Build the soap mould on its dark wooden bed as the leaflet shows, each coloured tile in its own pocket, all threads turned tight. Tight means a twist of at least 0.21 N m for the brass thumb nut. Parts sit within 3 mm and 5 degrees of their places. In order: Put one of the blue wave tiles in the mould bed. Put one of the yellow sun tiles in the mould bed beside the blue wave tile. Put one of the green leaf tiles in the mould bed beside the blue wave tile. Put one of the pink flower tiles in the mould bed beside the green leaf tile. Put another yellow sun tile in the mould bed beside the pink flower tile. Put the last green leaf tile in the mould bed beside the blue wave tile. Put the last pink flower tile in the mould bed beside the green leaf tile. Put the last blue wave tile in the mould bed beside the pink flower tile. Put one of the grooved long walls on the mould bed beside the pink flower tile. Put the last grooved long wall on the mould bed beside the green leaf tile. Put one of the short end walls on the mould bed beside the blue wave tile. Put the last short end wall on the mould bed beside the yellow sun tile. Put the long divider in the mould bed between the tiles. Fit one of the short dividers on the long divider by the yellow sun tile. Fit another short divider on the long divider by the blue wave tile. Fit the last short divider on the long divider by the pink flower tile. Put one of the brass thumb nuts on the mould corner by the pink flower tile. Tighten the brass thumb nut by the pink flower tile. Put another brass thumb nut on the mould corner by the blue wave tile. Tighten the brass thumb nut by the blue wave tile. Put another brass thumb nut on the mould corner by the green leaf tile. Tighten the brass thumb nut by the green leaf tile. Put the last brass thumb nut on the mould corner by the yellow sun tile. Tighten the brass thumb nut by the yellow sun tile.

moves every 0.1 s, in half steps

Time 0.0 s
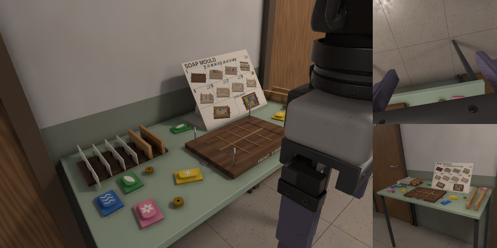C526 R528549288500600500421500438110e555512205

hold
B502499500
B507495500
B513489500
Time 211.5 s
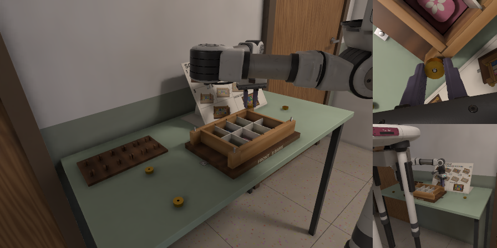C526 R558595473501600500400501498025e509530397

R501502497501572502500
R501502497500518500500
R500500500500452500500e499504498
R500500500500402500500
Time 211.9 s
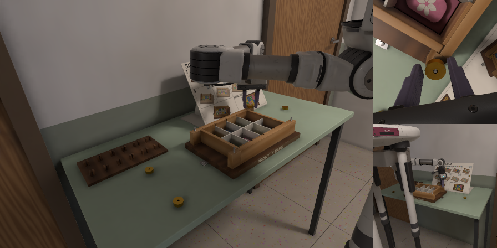C526 R558595473500600500401500515035e509531397

R500500500500380500500
R500500500499378498500
R500500500499376498500
R498500501500376500500
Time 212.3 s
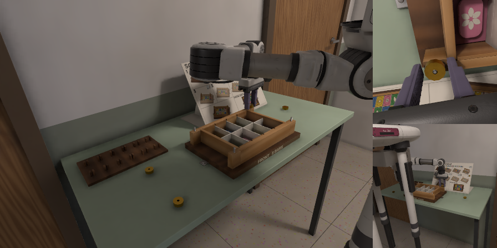C526 R558595473501600500433500426035e509529397

R500500500500376500500e500498500
R500500500500376500500
R500500500499376498500
R501500502499376498500
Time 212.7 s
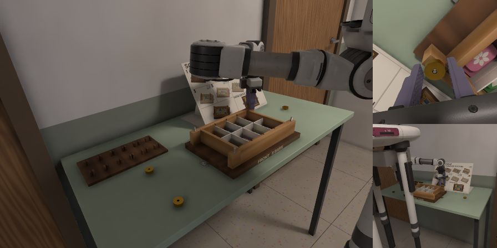C526 R558595473501600500517500401035e509528397

R500500500500376500500
R500500500500378500500
R500500500500378500500
R500500500500376500500e502490499
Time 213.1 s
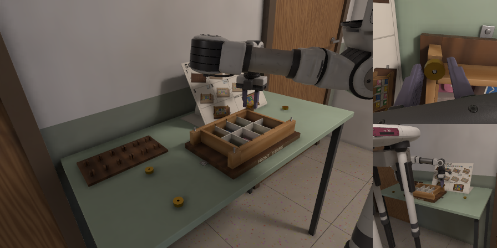C526 R558595473500600500587500451035e510525397

R500500500500376500500
R500500500502376499500
R500498500502376499500
R502500499499376498500e501492502
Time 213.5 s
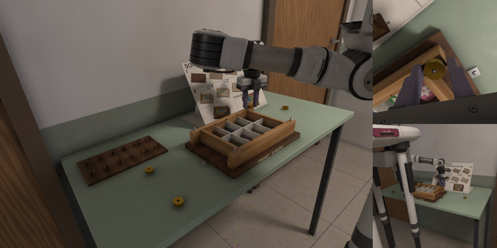C526 R558595473500600501596499528035e510522397

R500500500499378498500
R501500502500378500500
R500500500500376500500
R500500500499376498500
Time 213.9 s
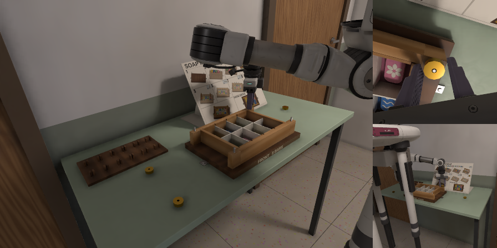C526 R558595473500600501539499592035e511519398

R500500500499376498500
R500500500500382500478e504488503
R500500500500410500500
R500500500500442500500
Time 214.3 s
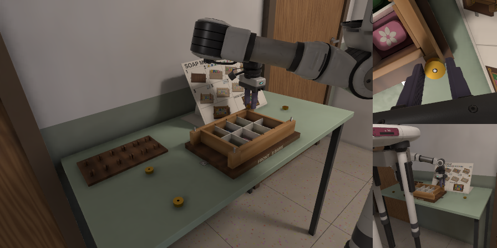C526 R558595473500600501456500590027e512516398

R500500500500472500500
hold
hold
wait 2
R500500500500522500500
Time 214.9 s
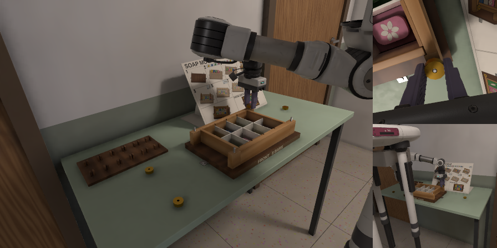C526 R558595473500600501449500586025e512516398

R500500500500548500500
R500500500500580500500
R500500500500606500500
R500500500500620500500
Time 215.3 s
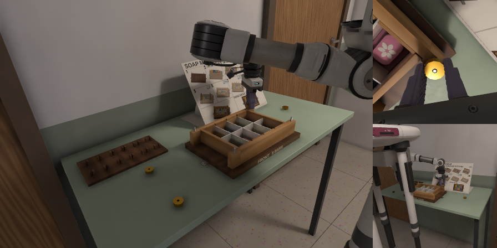C526 R558595473501600500500500600025e511518398

R500500500501624502500
R500500500501624502500
R500500500501624502500
R501500502501624502500
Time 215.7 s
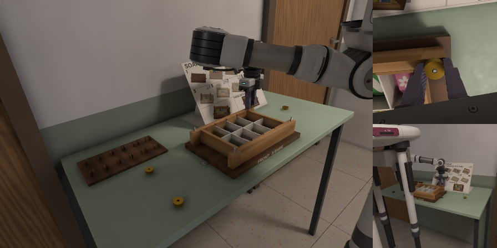C526 R558595473501600500571499570025e511521397

R501500502500624500500
R501500502500622500500
R501500502500622500500
R501500502502624499500
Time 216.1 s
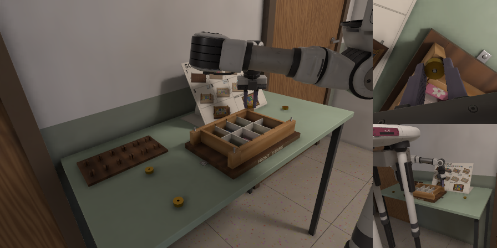C526 R558595473500600500598500478025e510524397

R501500502502624499500e498522501
R501500502503624501500
R503500501503624501500
R503500501501624502500
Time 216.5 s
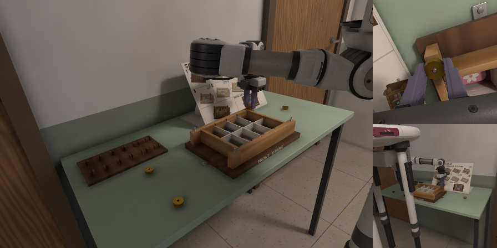C526 R558595473501600500553500415025e509527397

R503500501500624500500
R503500501500624500500
R503500501500624500500
R502500499500624500500
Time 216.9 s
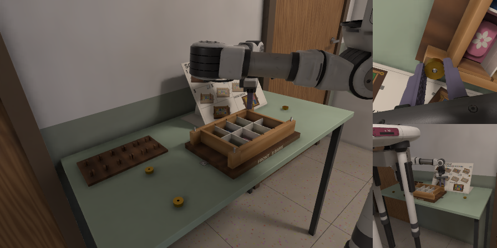C526 R558595473500600500457500410025e509529397

R502500499500624500500
R502500499500622500500
R502500499502622499500
R502500499503624501500
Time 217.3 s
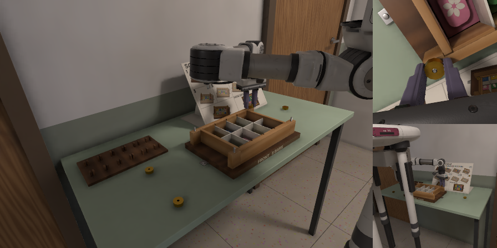C526 R558595473501600500403501477025e509530397

R502500499501616502510
R501500497500572500500
R501500497500518500500
R501500497500456500500e499506498
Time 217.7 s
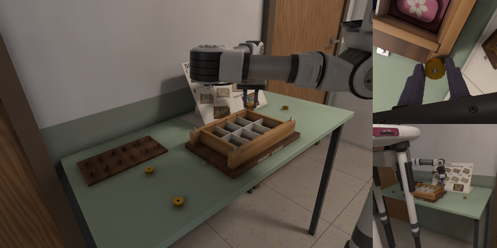C526 R558595473501600500405501530029e509531397

R500500500500410500500
R500502500499388498500
R500502500499384498500
R500500500500384500500
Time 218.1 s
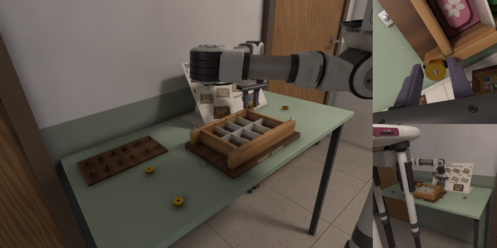C526 R558596473501600500409501458035e509531397

R498498501500386500500
R500500500499386498500
R500500500499384498500
R500500500500384500500e501498502
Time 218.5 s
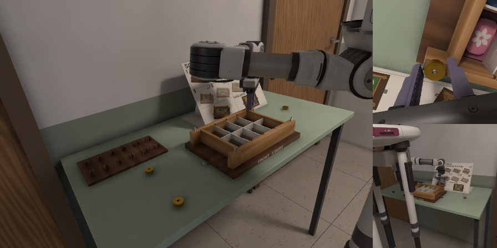C526 R558595473501600500470500405035e509528397

R500500500500386500500
R500500500500386500500
R500500500500384500500
R500500500499384498500
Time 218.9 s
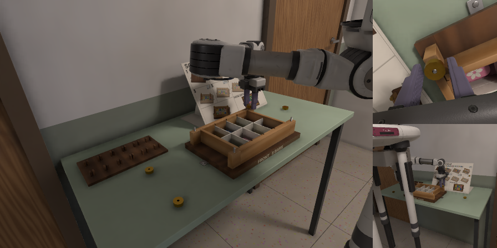C526 R558595473500600500551500414035e510527397

R500500500501386497500
R500500500500386500500
R500500500500386500500
R501500502500384500500
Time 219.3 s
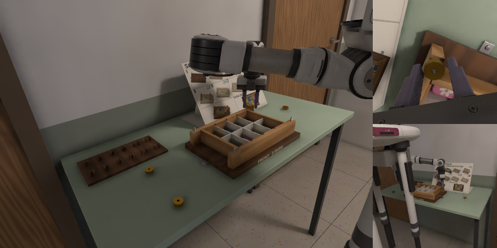C526 R558595473500600500598500479035e510524397

R500500500500384500500e500496500
R500500500500386500500
R500500500499386498500
R500500500499384498500
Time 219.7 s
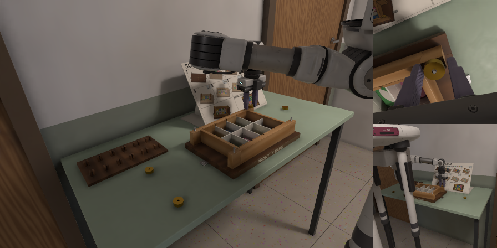C526 R558596473501600500581499559035e510523397

R500500500500390500478
R500500500500416500500
R500498500500444500500
R501498502500472500500
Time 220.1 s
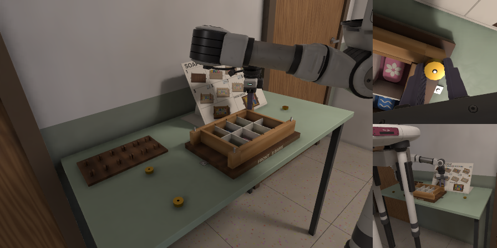C526 R558596473501600500531500595025e511520398

hold
hold
hold
hold
R500498500500522500500
